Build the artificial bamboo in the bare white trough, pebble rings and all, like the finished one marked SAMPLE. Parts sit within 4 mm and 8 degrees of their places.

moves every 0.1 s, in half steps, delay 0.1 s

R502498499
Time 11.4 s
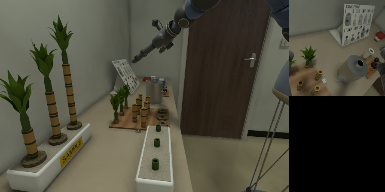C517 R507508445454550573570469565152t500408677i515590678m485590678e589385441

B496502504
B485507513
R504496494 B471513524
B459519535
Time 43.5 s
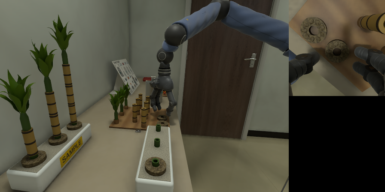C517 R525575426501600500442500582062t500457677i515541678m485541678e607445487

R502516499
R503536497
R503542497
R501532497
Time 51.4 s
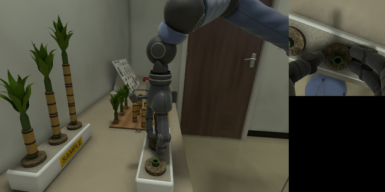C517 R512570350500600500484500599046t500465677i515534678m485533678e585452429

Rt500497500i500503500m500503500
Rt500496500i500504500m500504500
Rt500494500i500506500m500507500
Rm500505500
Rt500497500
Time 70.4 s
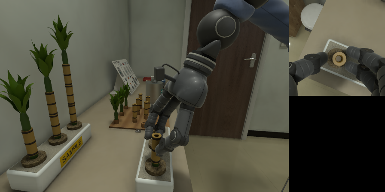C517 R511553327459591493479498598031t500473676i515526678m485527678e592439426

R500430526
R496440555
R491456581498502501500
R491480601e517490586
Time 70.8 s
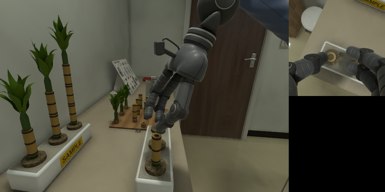C517 R510540335459591494480498598031t500472676i515526678m485527678e596433436

R489496608
R489508608
R489516608501502502500
R490518605
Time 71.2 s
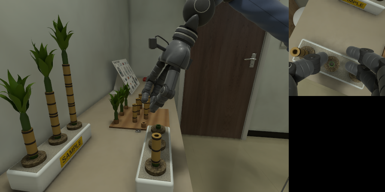C517 R507540357458591493480499598031t500473676i515526678m485527678e600433455

R491520607498502501500
R488522606e521522584
R487522607
R486522605501502502500
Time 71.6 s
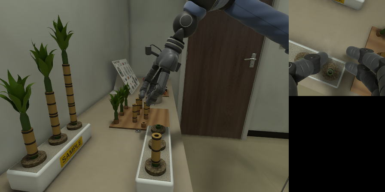C517 R504545380457590492481499598031t500473676i515526678m485527678e605437473

R486522605
R479526605
R473528599498502501500e516532561
R462536588
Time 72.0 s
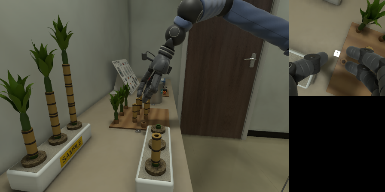C517 R500551402457590493482500598031t500473676i515526678m485527678e609443488

R458544573
R463556547
R475560525
R490552508
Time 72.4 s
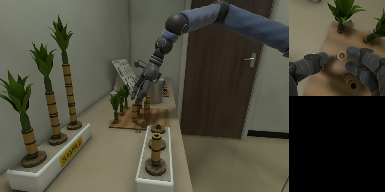C517 R492561416457590492483500598031t500473676i515526678m485527678e607451492

R498538501
R504520499
hold
hold
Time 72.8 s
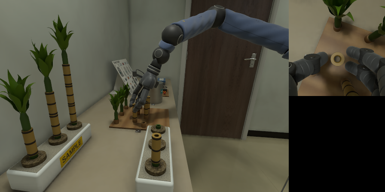C517 R491569417457590492483500599031t500473676i515526678m485527678e606454492

hold
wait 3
R499496496
hold
hold
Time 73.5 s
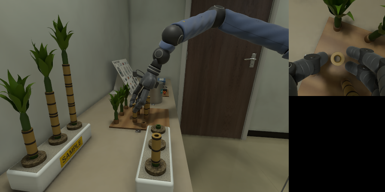C517 R491569417456590492483500599031t500473676i515526678m485527678e606454492

hold
R503496497
R503494497t500503500i500498500m500498500
Rt500504500i500496500m500496500
hold
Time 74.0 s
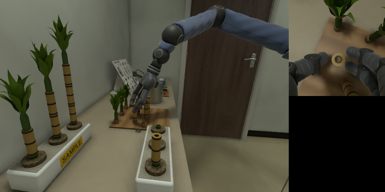C517 R491568416456590492483500599029t500474676i515525678m485526678e606454492

Rt500504500i500496500m500496500
Rt500504500i500496500m500496500
Ri500496500
Rt500504500i500496500m500496500
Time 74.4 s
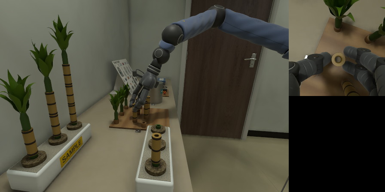C517 R491568417456590492483500599019t500479676i515520678m485521678e606454492

Rt500504500i500496500m500496500
Ri500496500
Rt500498500i500496500m500501500
Rt500498500i500495500
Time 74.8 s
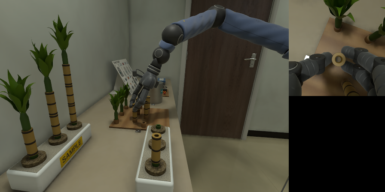C517 R491568416456590492483500599014t500481677i515517678m485519678e606454492

Rt500504499i500499499m500498499
Rt500509498i500498499m500494499
Rt500508498i500500499m500495499
R501494497i500497499m500495499
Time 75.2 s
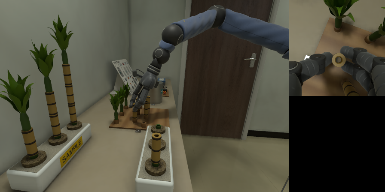C517 R491568417456590492483500599012t500483676i515516678m485519678e606454492

R501478497m500494498
R501456497t500506498i500495498m500493498
R504432494e514466492
R509418484
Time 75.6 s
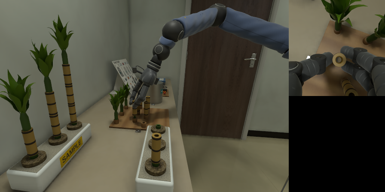C517 R491563416456590492483500599012t500483676i515515677m485519678e607452492

R517418461t500507498m500493498
R527432438
R535454415501502497500t500507497m500492497
R539476403
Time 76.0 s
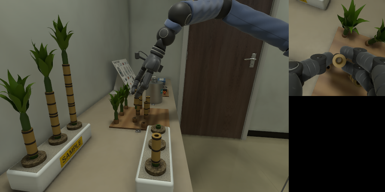C517 R495548407456590492483500599011t500483676i515515677m485519678e610443488

R542488395t500507497
R546494393501500497500e477484438
R546496393e476484434
R547500395501500497500e476488434
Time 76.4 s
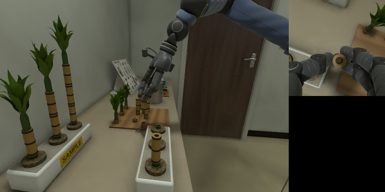C517 R505546384458590493484500599011t500483676i515515677m485519678e605437473

R549502396t500508497i500495499m500491497
R547502397499500498500
R545500402499500498500
R539498409499500498500i500495498
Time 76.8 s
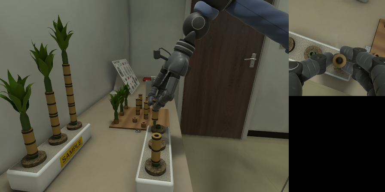C517 R513546365459591493484500599011t500483676i515514678m485519678e602435463

R529498428501500497500
R522496448
R513496473
R506498489
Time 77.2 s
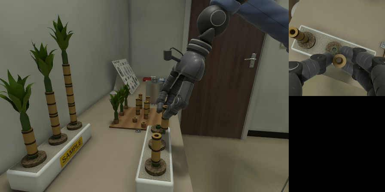C517 R519546352460591494484500599011t500483676i515514677m485519678e599434451

hold
hold
R494498496
R486498493501500497500
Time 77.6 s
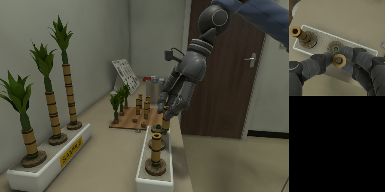C517 R519546351460591494484500599011t500483676i515514677m485519678e598434450

R479500491503500497500
R477502490503500497500e491504471
R478504489503500497500
R484506491
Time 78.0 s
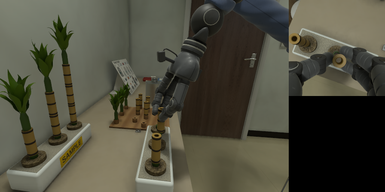C517 R514547350463593495484499599011t500483676i515514677m485519678e597435445

R491508495
R497508497
R501510497
R503512497
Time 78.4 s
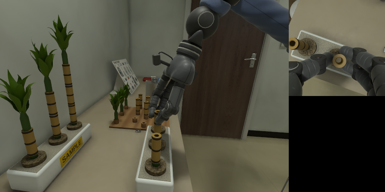C517 R513550349463593496484498599011t500483676i515514677m485519678e595436444

R501516497
R501518497
R502518499
R502516499
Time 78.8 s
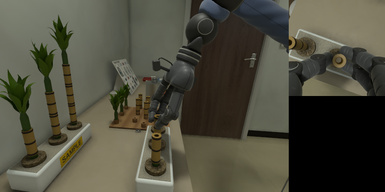C517 R513553349463593496484498599011t500483676i515514677m485519678e594438444

Ri500496499m500490496
hold
hold
R501500497t500506498i500497499m500493498
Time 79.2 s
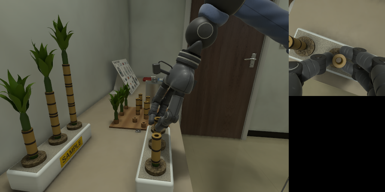C517 R513555349463593495484498599011t500483676i515514678m485518678e594439444

Rt500502499i500499499m500498499
Rt500499500i500501500m500501500
Rt500498500i500502500m500502500
Rt500497500i500503500m500503500
Rt500496500i500505500m500504500
Rt500491500i500511500m500509500
Ri500509500m500505500
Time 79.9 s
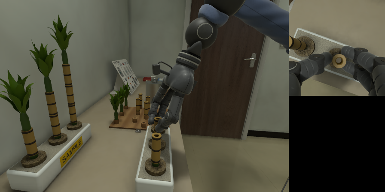C517 R513555349463593496484498599019t500479676i515518677m485523678e594439444

hold
hold
hold
R501496497
R501492497
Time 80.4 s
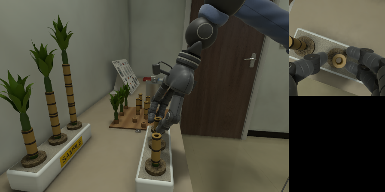C517 R513555349463593495484498599032t500472676i515526678m485527678e594439444

R502478499
R503462501
R502448510500502500500
R501444523
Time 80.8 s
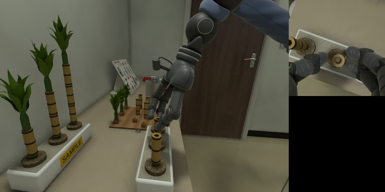C517 R513550350463593496484498599032t500472676i515526678m485527678e596436445

R498452550501504502500
R495470575501506502500
R495488595501508502500e522498571
R495498601499508503500e524502577
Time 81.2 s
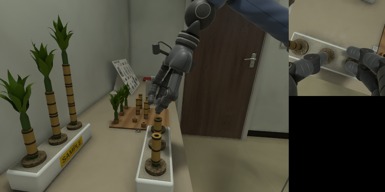C517 R512542360462592497487498599032t500472676i515526678m485527678e600433452

R496506603499508503500
R497508605501508502500
R496512603501510502500
R498512602499510503500
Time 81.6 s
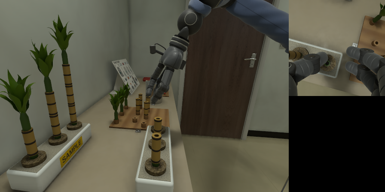C517 R511543382460592498493499600032t500472676i515526678m485527678e605434469

R498514604499510503500e528518575
R498516604499508503500e530516570
R495522601501508502500
R491528596501508502500
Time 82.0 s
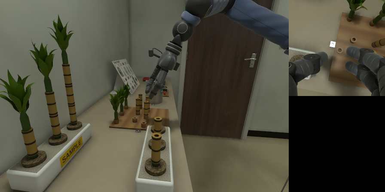C517 R510547404458591500499500600032t500472676i515526678m485527678e612437485

R483542587501508502500
R481554570501508502500
R485566545501506502500
R492566523
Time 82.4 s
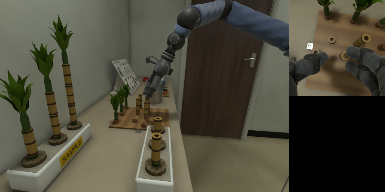C517 R506555422458591502505500600032t500472676i515526678m485527678e614444496

R499554507501502502500e486532508
R500538500e488522503
R503518497
hold
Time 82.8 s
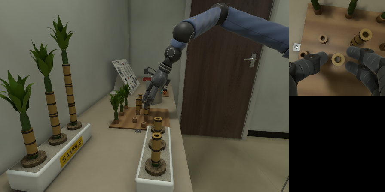C517 R505568426457590503507500600032t500472676i515526678m485527678e611450497

hold
hold
Rt500503500i500497500m500496500
Rt500502500i500499500m500498500
R502496499t500502500i500498500m500498500
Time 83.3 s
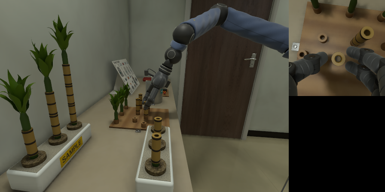C517 R505568426457590503507500600031t500472676i515526677m485526678e611450498

Rt500504500i500496500m500496500
hold
R501496497t500504500m500496500
Rt500504500i500496500m500496500
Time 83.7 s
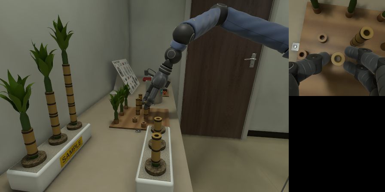C517 R505568426457590503507500600023t500477676i515522678m485522678e611450498

Rt500504500m500496500
Rt500504500i500496500m500496500
Rt500504500i500496500m500495500
Rt500499500m500501500
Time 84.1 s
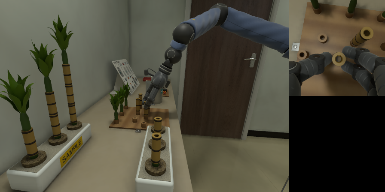C517 R505568426457590503507500600015t500481676i515518678m485519678e611450498

Rt500501500i500501500m500499500
Rt500504498i500499499m500497498
Rt500509497i500497499m500494498
Rt500507497
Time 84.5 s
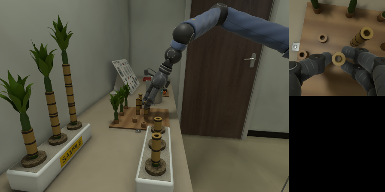C517 R505568426457590503507500600014t500481676i515518678m485518678e611450498

R501494497i500495499
R501480497m500494498
R503460497t500506498i500495498
R504438494500498500500
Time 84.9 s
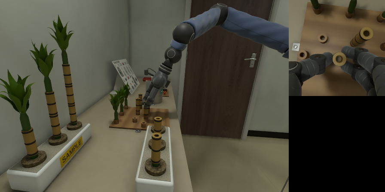C517 R505567426457590503507500600013t500482676i515517678m485518678e612450498

R506426487
R511428468500496500500e511464485
R519440445499494498500t500506498i500497499e502466471
R526456421501492497500
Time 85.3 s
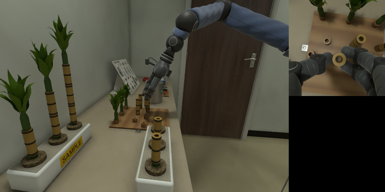C517 R506554423457590502505500600012t500482676i515517677m485518678e615443496

R532470408501492497500
R535482400501492497500
R535488400501492497500
R534496396499490498500e474488446
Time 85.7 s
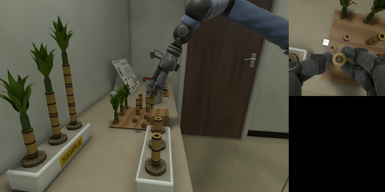C517 R512547405458591500500500600013t500482676i515517677m485518678e613437487

R533498399499490498500
R532496408499492498500
R531492415499494498500
R523492435499496498500
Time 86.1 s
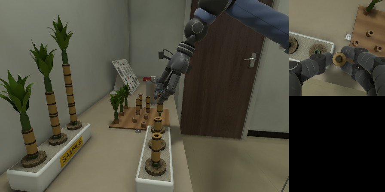C517 R519547385459591497493500600013t500482676i515517677m485518678e608434475

R518494452499496498500
R509496473
hold
hold
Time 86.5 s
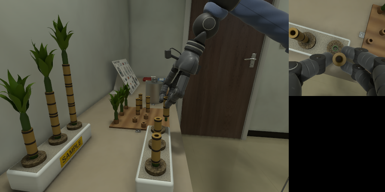C517 R523546374460592496491500600013t500482676i515517677m485518678e605433469

hold
R494498496
R486498493503500501500
R479502491503500503500
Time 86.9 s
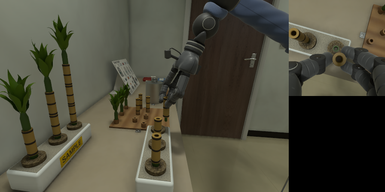C517 R521546374460592496491500600013t500482676i515517677m485518678e605433468

R478504489503500503500
R479506491e490504480
R484506491501500504500e491504482
R491506493
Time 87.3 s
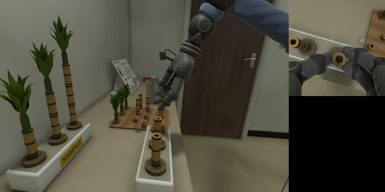C517 R517548373459591498491498600013t500482676i515517677m485518678e603434464

R499508496
R502510499
R502512499
R501516497
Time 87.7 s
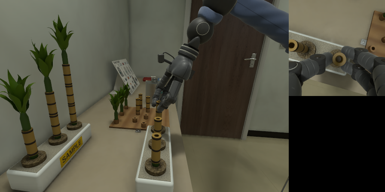C517 R516550372458591498491498600013t500482676i515517677m485518678e602435463

R501518497
R502518499i500495498
R502514499
R501508497
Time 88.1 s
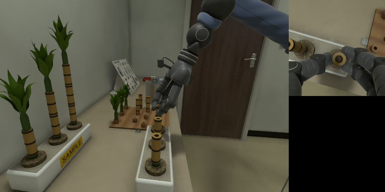C517 R516554372458591498491498600013t500482676i515517677m485518678e600437463

hold
Rt500507498
Rt500508497i500495498m500493498
Rt500506498i500496499m500495499
Rt500502499i500498499m500498499
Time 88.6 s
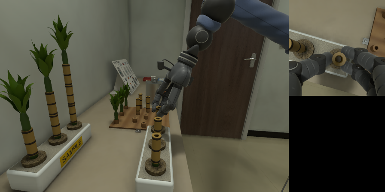C517 R516555372458591498491498600012t500482676i515516677m485517678e600438463

R502498499t500499500i500501500m500501500
Rt500497500i500502500m500502500
Rt500496500i500503500m500504500
R501498497502500499500t500496500i500504500m500505500
Rt500493500i500507500m500507500
